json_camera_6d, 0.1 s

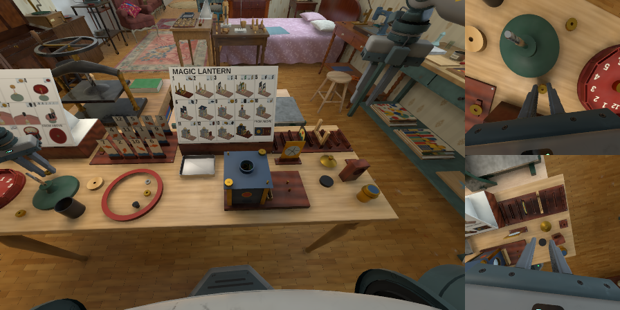R 418 -178 542, 0 65 76, 94 26 -23, 34. L -773 69 701, 0 64 77, -85 41 -34, 23. Base. Camera 607, 0 -65 -76
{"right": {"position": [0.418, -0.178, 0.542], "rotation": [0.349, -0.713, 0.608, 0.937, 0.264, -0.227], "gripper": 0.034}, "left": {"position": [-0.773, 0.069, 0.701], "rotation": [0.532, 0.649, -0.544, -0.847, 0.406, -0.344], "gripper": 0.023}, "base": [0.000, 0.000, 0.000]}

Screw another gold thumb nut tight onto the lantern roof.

{"right": {"position": [0.418, -0.178, 0.541], "rotation": [0.349, -0.713, 0.608, 0.937, 0.265, -0.227], "gripper": 0.034}, "left": {"position": [-0.712, 0.053, 0.676], "rotation": [0.566, 0.631, -0.530, -0.824, 0.432, -0.366], "gripper": 0.013}, "base": [0.000, 0.000, 0.000]}
